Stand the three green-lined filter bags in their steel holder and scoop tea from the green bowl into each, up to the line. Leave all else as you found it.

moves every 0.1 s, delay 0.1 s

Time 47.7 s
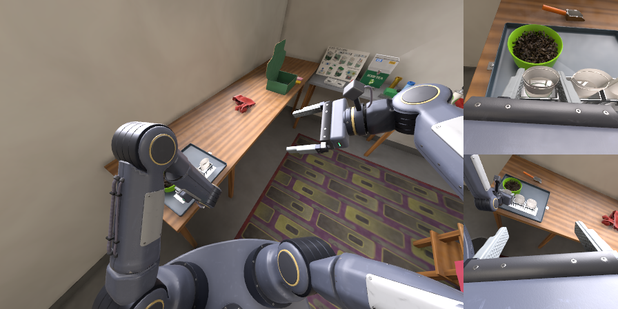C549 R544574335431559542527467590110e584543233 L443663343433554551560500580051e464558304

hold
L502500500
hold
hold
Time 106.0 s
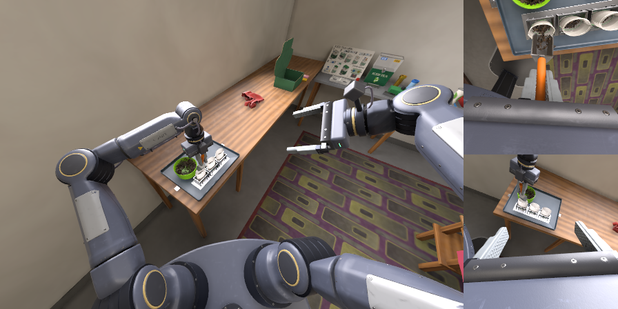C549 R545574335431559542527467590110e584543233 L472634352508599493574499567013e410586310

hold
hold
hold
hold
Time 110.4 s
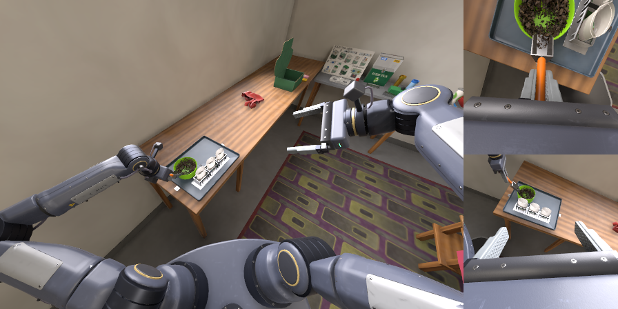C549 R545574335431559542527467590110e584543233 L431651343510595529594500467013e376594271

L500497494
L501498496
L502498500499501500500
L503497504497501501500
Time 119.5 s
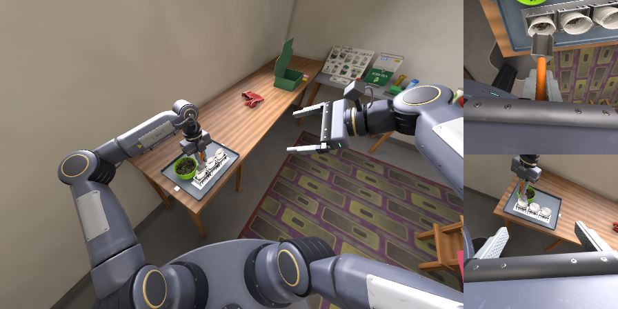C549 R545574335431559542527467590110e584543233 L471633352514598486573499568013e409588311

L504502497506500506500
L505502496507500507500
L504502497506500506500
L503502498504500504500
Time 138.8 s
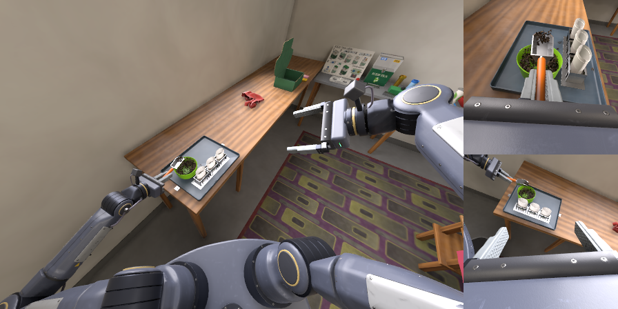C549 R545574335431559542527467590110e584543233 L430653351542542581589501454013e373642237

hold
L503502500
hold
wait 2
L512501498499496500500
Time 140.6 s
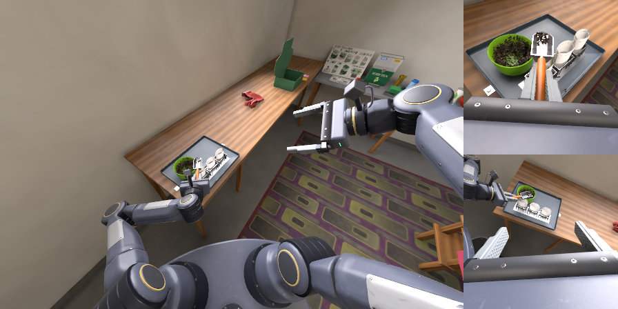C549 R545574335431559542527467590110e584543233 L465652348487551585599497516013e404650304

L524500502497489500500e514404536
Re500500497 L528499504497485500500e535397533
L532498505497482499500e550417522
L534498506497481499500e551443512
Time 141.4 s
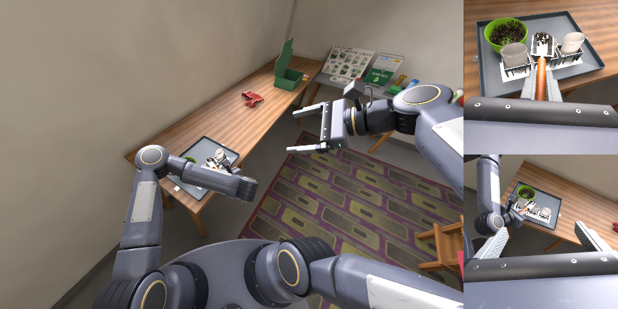C549 R544574335431559542527467590110e584543233 L489651353451557566581500559013e447599327

L510494506488494490500e483479494
L502492504487498488500e468479492
L499490504487500487500e462476489
L497489505486500487500e461478488
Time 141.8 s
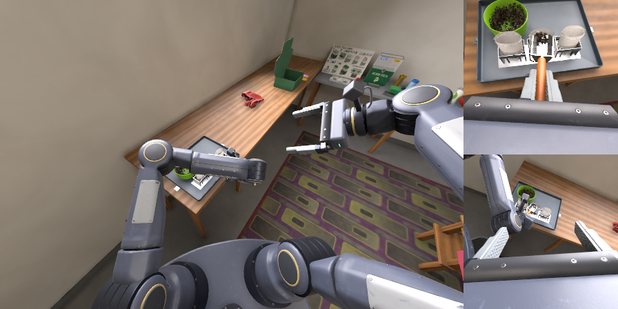C549 R544574335431559542527467590110e584543233 L494649356453572551574500568013e449592325

L497488505486500487500e460483488
L496487506486500487500
L495487507487500487500
L494488508487500488500
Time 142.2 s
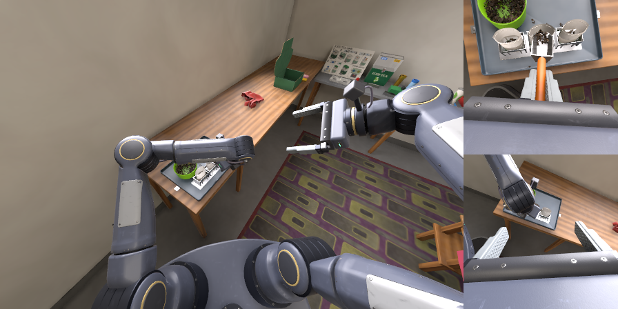C549 R544574335431559542527467590110e584543233 L492644358467587536574500568013e438585322

L494488508487500488500
L493489509487500487500
L492490510486500487500
L492491510486500487500
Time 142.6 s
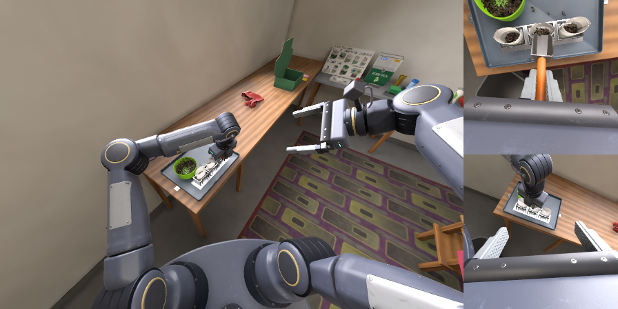C549 R544574335431559542527467591110e584543233 L488638361487598515574499568013e430587320

L493492510487500488500
L492493510487500488500
L492495509488500489500
L494497507492500492500e486502496
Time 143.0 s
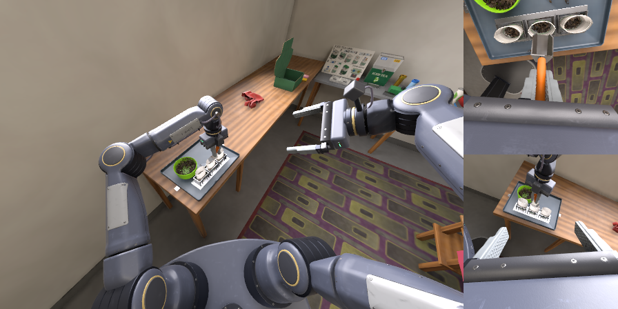C549 R545574335431559542527467590110e584543233 L484634366506600495574499568013e427592321

L497498505495500495500e487498495
L500499502
L502501500500500501500
L502502499503500503500
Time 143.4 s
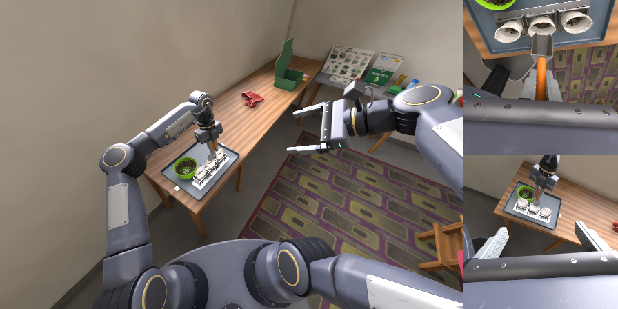C549 R545574335431559542527467590110e584543233 L482633368515598486574499568013e427592321

L503501498505500505500
L504501497506500506500
L505502496506500506500
L504502497505500505500
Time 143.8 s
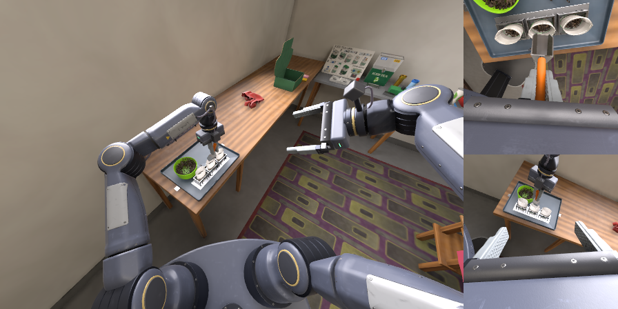C549 R545574335431559542527467590110e584543233 L483633367510599491574499568013e427590320

L503501499504500503500
hold
L501501500
hold
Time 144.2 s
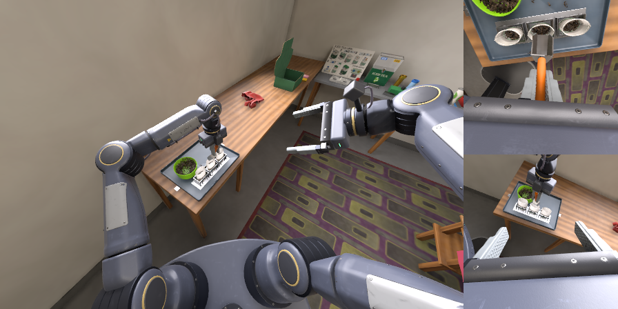C549 R545574335431559542527467591110e584543233 L484634366504600497574499567013e427588320

hold
L504500496502500503500
L508500493505500505500
L511501489507500507500
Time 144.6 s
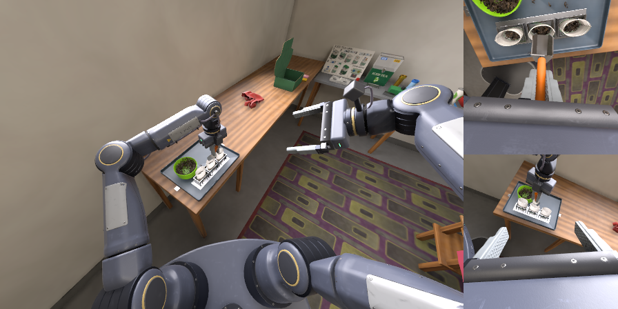C549 R545574335431559542527467591110e584543233 L484634366502600498574499568013e427588319

L512501488508500508500
L511501490507500507500
L508501493505500505500
L505501496503500502500
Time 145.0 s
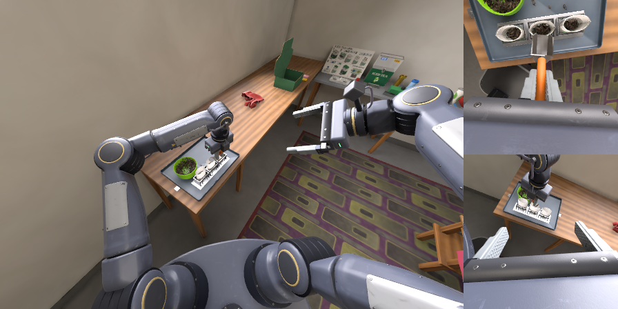C549 R545574335431559542527467590110e584543233 L488634362492599509574500568013e430584319

hold
hold
hold
L495501498499504500500
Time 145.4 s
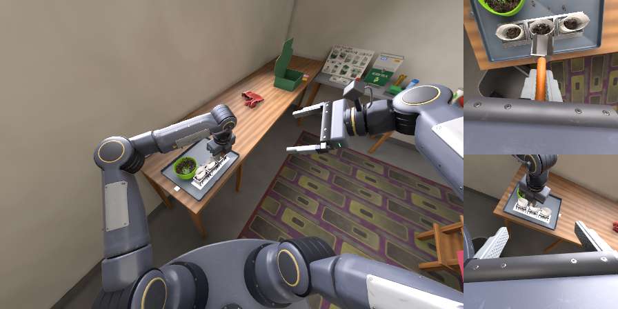C549 R544574335431559542527467591110e584543233 L489634360490599512574499568013e431583319

L487500495499509500500
L479499492498514500500
L474499491498517500500e456503482
L471500491498519500500
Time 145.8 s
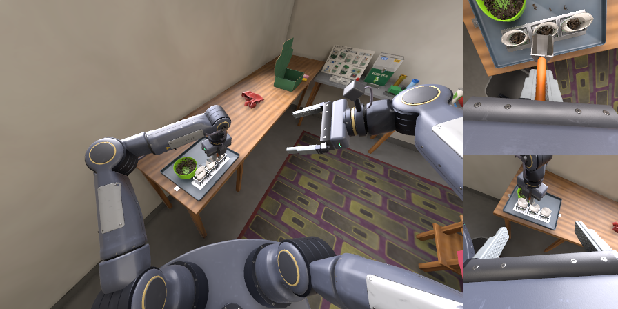C549 R544574335431559542527467591110e584543233 L485634359491599512579500561013e424583316

L470500492497519500500
L470499492497519499500
L470499493498519499500
L470499493498519500500e461508475
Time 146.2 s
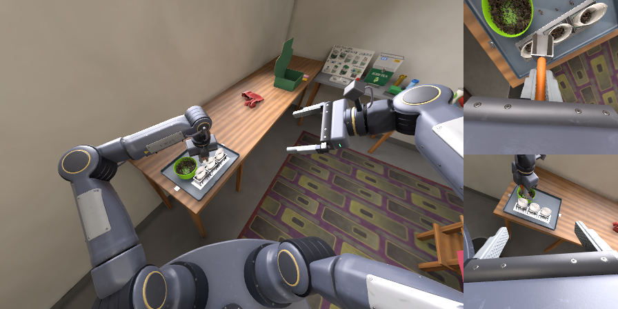C549 R545574335431559542527467591110e584543233 L471634355496599510594501533013e411584310

L470500494497519500500
L470501495497519500500
L470500496498519500500
L470501497498519500500
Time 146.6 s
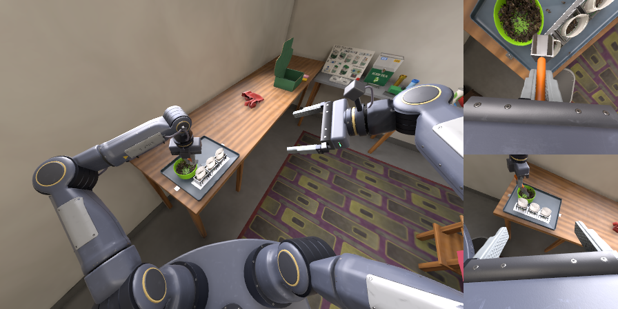C549 R545574335431559542527467591110e584543233 L457633353499600507600501505013e400586303

L469504497498519500500e470514475
L468510497498519500500
L467517497499519500500
L467523497499519500500
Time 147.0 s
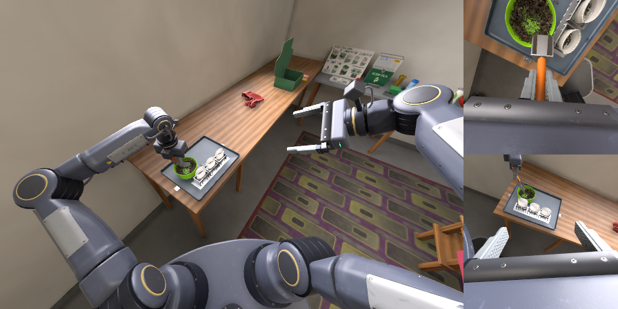C549 R545574335431559542527467591110e584543233 L443635351501600505597500477013e392590296

L471527498500517500500
L484527503501511500500e482523483
L498525509e489522492
L506523513502501499500
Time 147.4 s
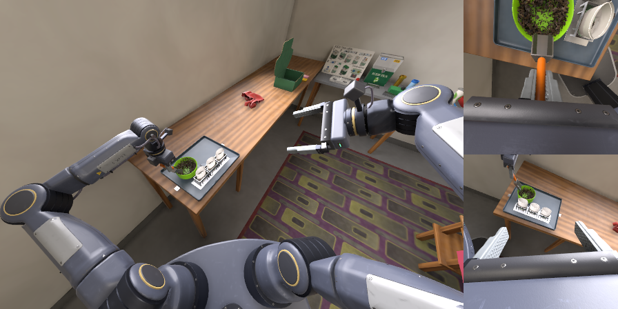C549 R545574335431559542527467590110e584543233 L431646351502600504589500455013e385598290

L508521513503500499500
L506520510506500497500
L505518506510500495500
L503516502514500493500
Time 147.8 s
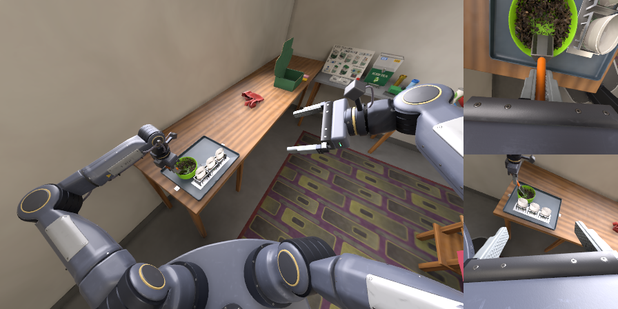C549 R545574335431559542527467591110e584543233 L433655356505600509589500454013e385604292

L502514500516500492500e474528460
L501514500517500491500
L502514501517500492500
L504512504515500493500
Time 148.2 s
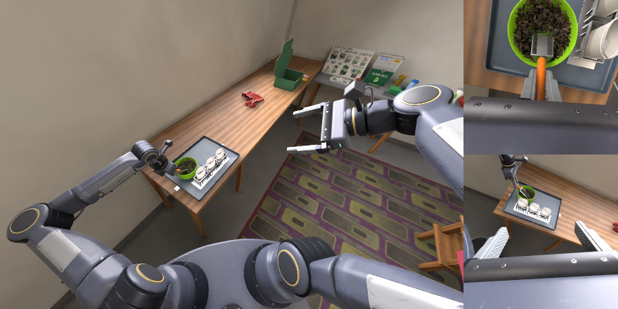C549 R545574335431559542527467590110e584543233 L433662357516594530589500454013e377613282

L506509507512500494500
L506507507512500493500
L504506505513500493500e493532468
L501503500514500493500e493534460
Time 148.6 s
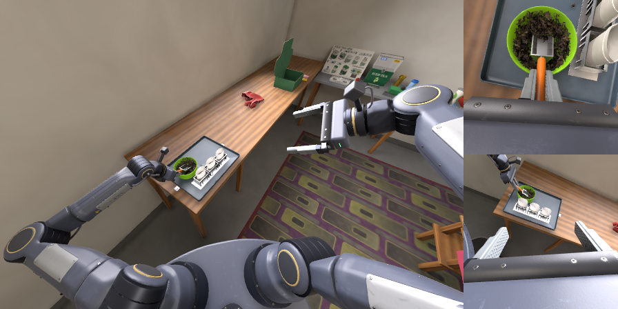C549 R545574335431559542527467591110e584543233 L434665360524585547589501454013e374623273

L500501495515500492500
L499501492516500492500
L498500491517500492500
L498498490517501492500e506537445
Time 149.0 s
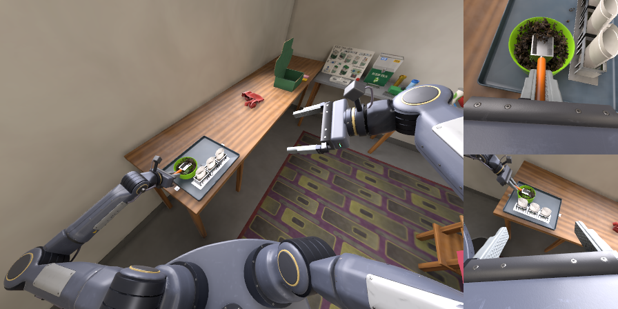C549 R545574335431559542527467591110e584543233 L434666359534568566589500454013e372637259

L498495490515501492500
L497485489512500493500
L497475488508500496500
L499474490505500498500e498491474
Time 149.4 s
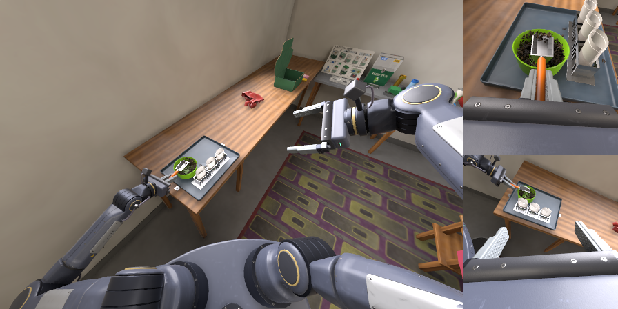C549 R545573335431559542527467591110e584543233 L432663354541547578589500454013e375648242

L501480493503500499500e500494482
L502488496
hold
hold
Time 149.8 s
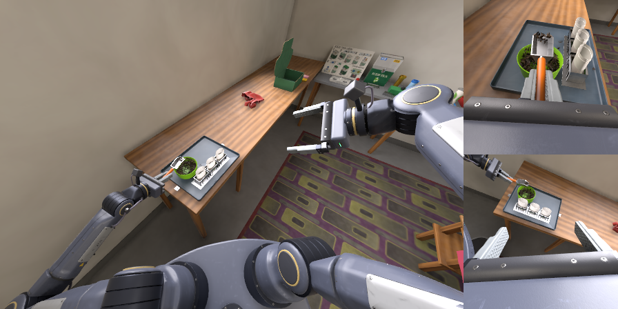C549 R545574335431559542527467590110e584543233 L430654351541542581589501454013e374646237

hold
hold
hold
L510501496499496500500
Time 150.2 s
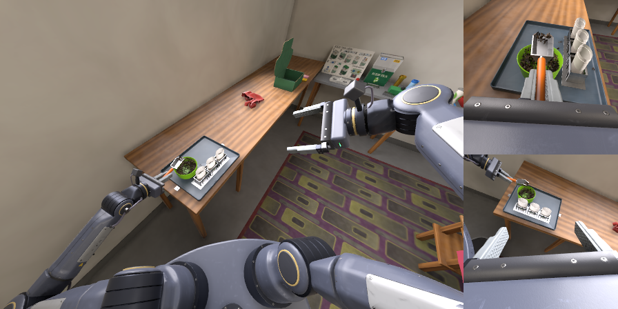C549 R545574335431559542527467590110e584543233 L430654351541542581589501454013e374646237

L518501492498491500500
L526501488497486500500
L531500487497483500500e517536514
L533500487497481500500e517533528
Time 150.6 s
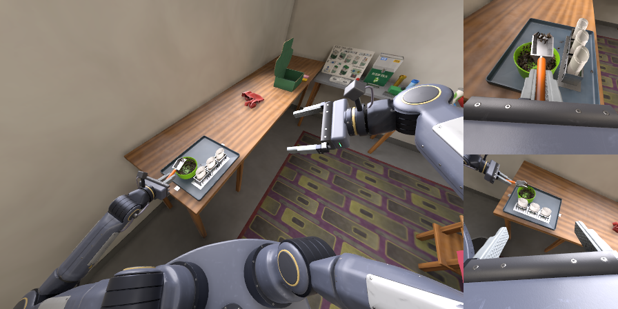C549 R545574335431559542527467590110e584543233 L436654348531544584594500465013e377652240

L533500489496481500500e511514543
L533499490496480500500e508497560
L533499491496480500500e514485573
L533499493497480500500e525479580
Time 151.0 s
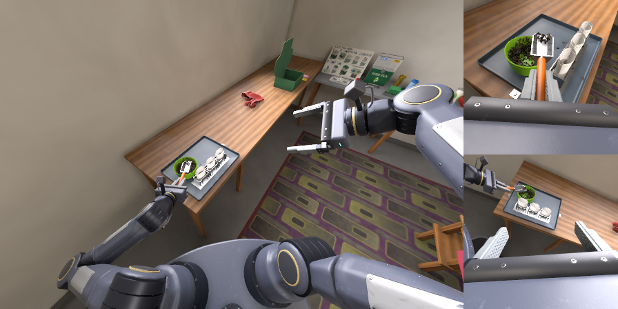C549 R545573335431559542527467590110e584543233 L449653343507547588600498493013e384660266

L532499494497481500500e532469576
L527501495497486500500e519434563
L518500497497489501500e504406546
L511500498498491500500e506407527
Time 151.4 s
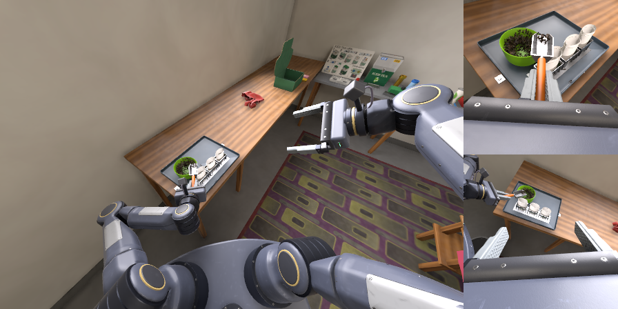C549 R545574335431559542527467590110e584543233 L460652340487550585599497516013e400644304

Re499500497 L511499498498491500500e513424517
L513500498498491500500e520439512
L521499498497487499500e536439514
L527499498497482499500e550443513
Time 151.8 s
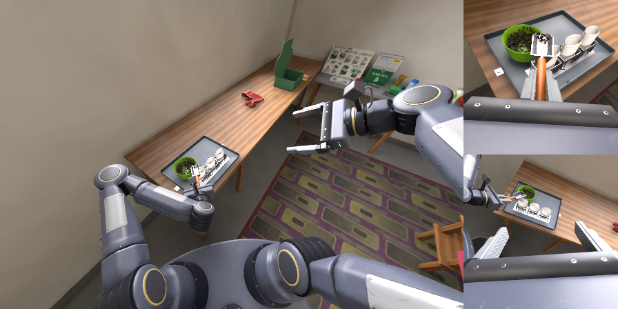C549 R545574335431559542527467590110e584543233 L466652339474552581595498531013e413610318

L530498499497480499500e552455508
L529498500496480499500e543468502
L526498501494482498500e525477499
L522498501492485496500e512479495
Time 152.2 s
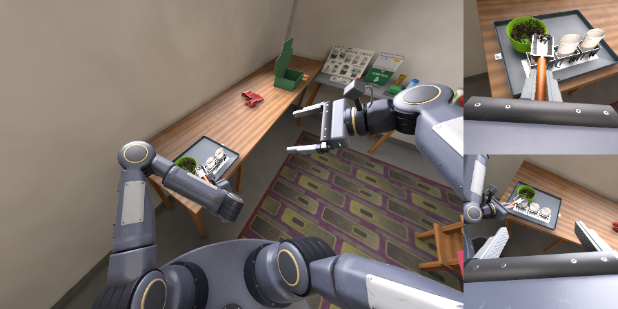C549 R544574335431559542527467590110e583543233 L477651339454556569583499556013e439592324

L513496502489491492500e487475489
L504493503487497488500e465469482
L499490504486500486500e454465476
L497488504486500486500e452473475
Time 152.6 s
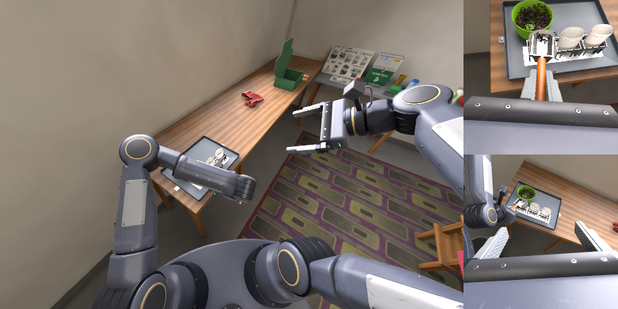C549 R544574335431559542527467591110e583543233 L482649340450568553574501568013e442582321

L497487505486500486500
L496487506486500487500
L495487507486500487500
L494487508485500486500
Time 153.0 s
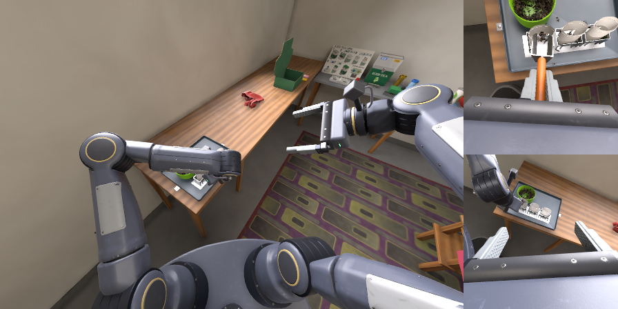C549 R544574335431559542527467590110e584543233 L480643342468588534574500568013e428576314

L493488509486500487500
L492488510486500487500e462513487
L492490510486500487500
L492491511486500487500
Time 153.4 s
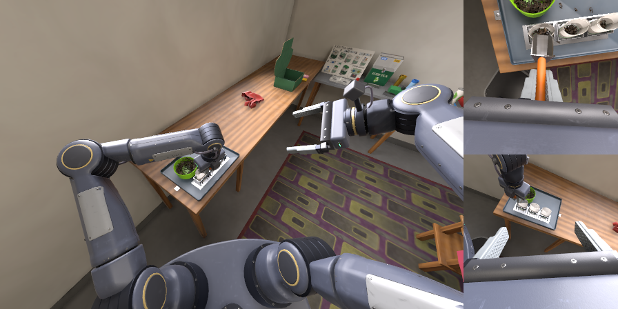C549 R545574335431559542527467591110e584543233 L477638346488598514574500568013e416579311

L492492511486500487500
L492494510487500487500
L492496509489500490500
L495497506492500493500
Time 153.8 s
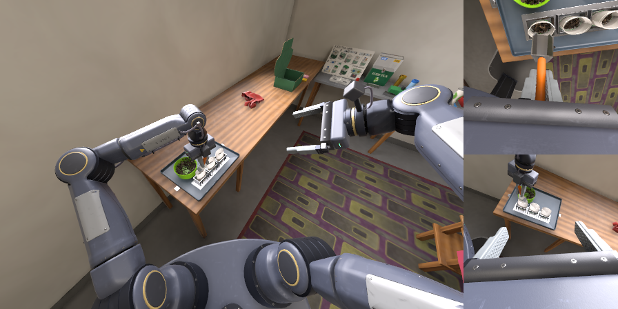C549 R545574335431559542527467590110e584543233 L473634351508599493574499568013e410586310

L499499503
hold
L502501499502500502500
L503501498504500504500
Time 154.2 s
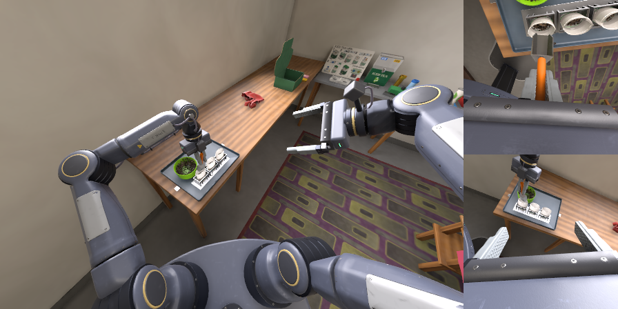C549 R545574335431559542527467590110e584543233 L471633353514598486573499568013e409588311

L504501497506500506500
L505502496507500506500
L504502497506500505500
L503502498504500504500e489500492
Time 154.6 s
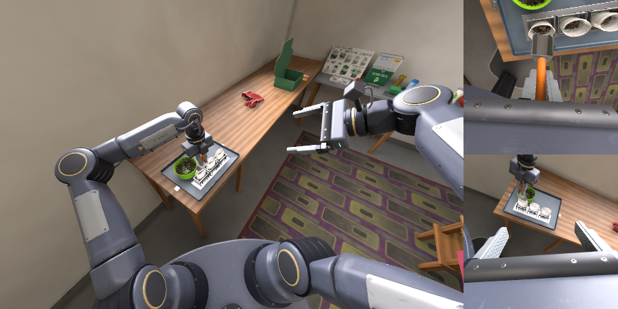C549 R545574335431559542527467590110e584543233 L472634351507600494574499568013e410585310

hold
hold
hold
hold
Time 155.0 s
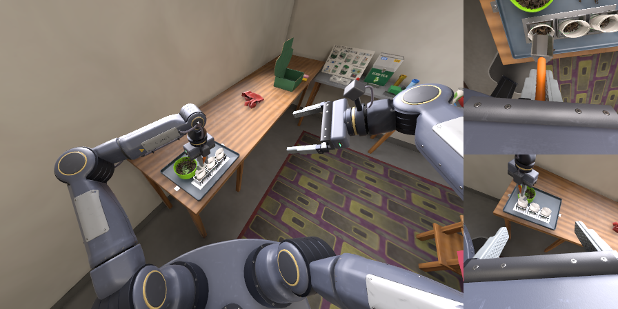C549 R545574335431559542527467591110e584543233 L473634351503600497574499568013e411584310

L504500496502500502500
L508501493505500505500
L511501489508500507500
L513501487509500508500
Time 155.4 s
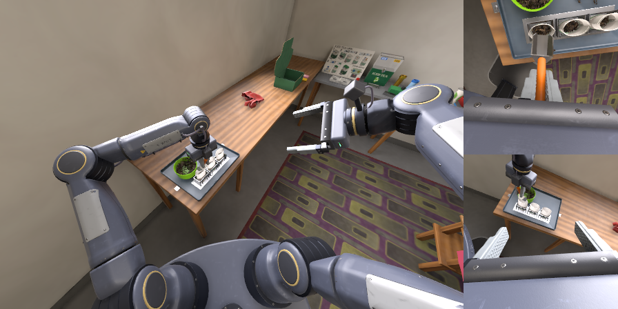C549 R545574335431559542527467591110e584543233 L474634349499600502574499568013e412583310

L511502489507500507500
L508502493505500505500
L505501496
hold
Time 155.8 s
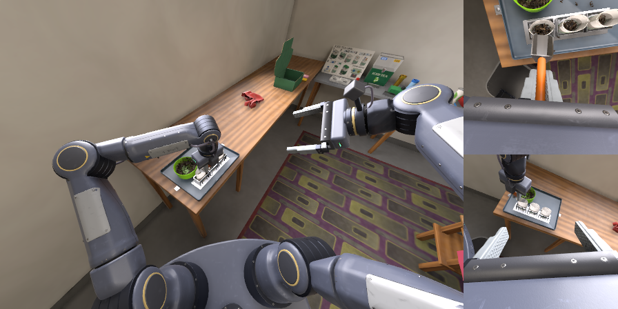C549 R545574335431559542527467591110e584543233 L478634345490599512574499568013e416578310

hold
hold
L502492500503501503500
L501486500506502505500
L493494508509507505500
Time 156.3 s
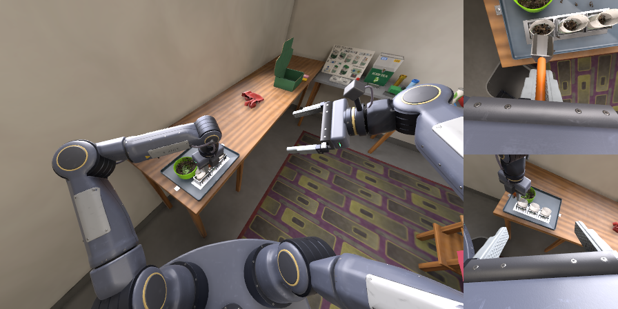C549 R545574335431559542527467591110e584543233 L478633345489598513574499567013e417577309

L482508518510513503500e467506483
L475516523510516501500
L474518525510517501500
L474518526510516501500
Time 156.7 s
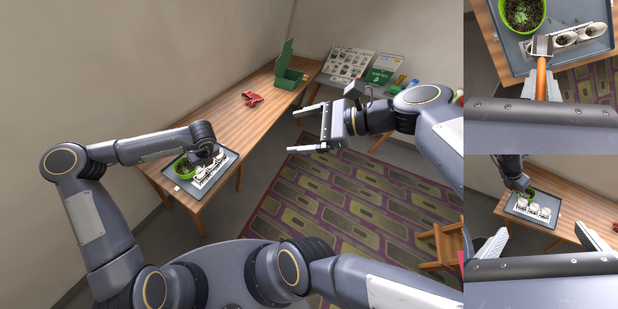C549 R544574335431559542527467591110e584543233 L471634351488595529584495554013e411577306

L473519527510516501500
L473519527510516501500e459522474
L472520529510517501500e460526473
L471521530510517501500e462527472
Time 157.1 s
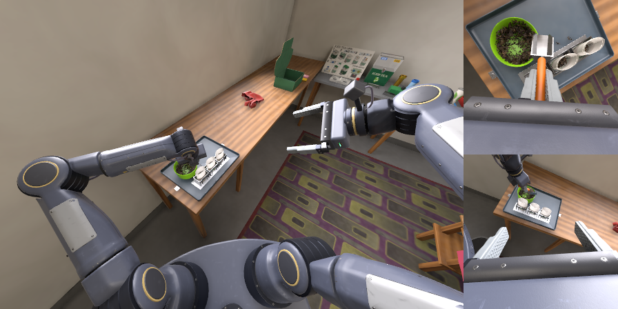C549 R545574335431559542527467591110e584543233 L459642363495590544594490531013e398584300

L470520530510516501500e466526472
L471519531510516501500e469529473
L470521533510516501500e472533475
L470521533510516501500e476533477
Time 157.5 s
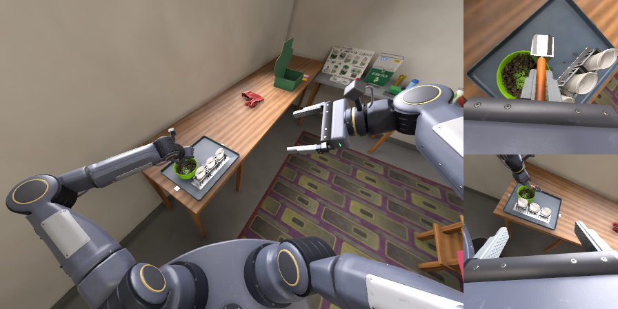C549 R545574335431559542527467590110e584543233 L446650376506582556599489505013e388595293

L470520534510516501500e481533481
L469520536510516501500e485538485
L470520536510516501500e490542490
L471519537510516501500e496546496
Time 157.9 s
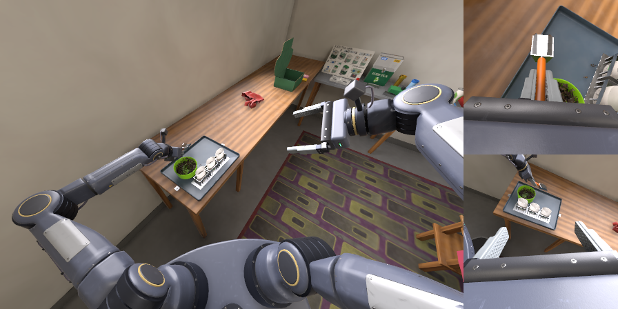C549 R545574335431559542527467590110e584543233 L434658389518575563598491482013e382608289

L471519538510515501500e503551502
L472518537510515501500
L476518533509514501500
L486517523506510500500
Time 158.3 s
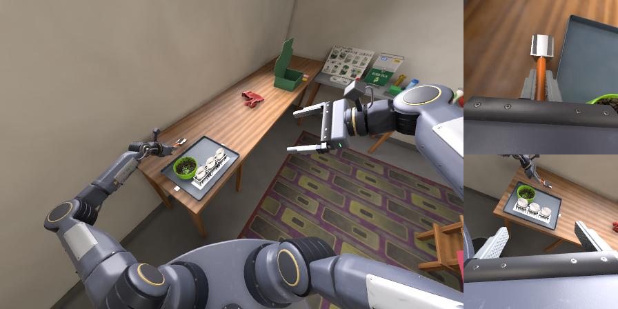C549 R545574335431559542527467590110e584543233 L419667407534565568590497457013e384627292

L494518513503505500500
L499516505502502501500
L501513500501501501532
L502508499
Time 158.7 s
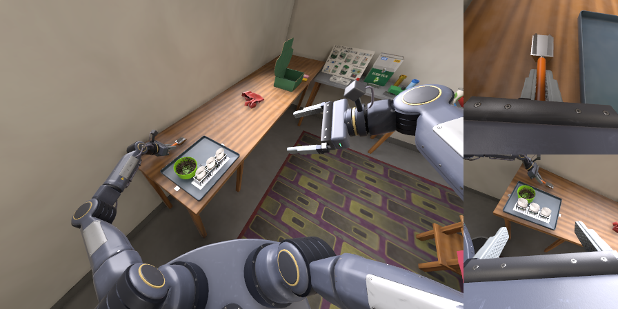C549 R545574335431559542527467590110e584543233 L414675414541561568586500448013e390636297

hold
hold
hold
hold
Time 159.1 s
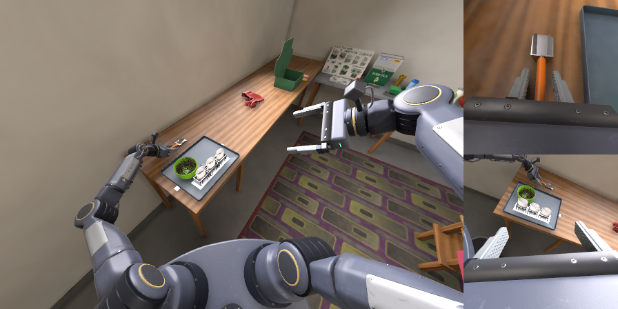C549 R545574335431559542527467590110e584543233 L414677414541561568585501448037e391637297

hold
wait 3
L501498498
hold
hold
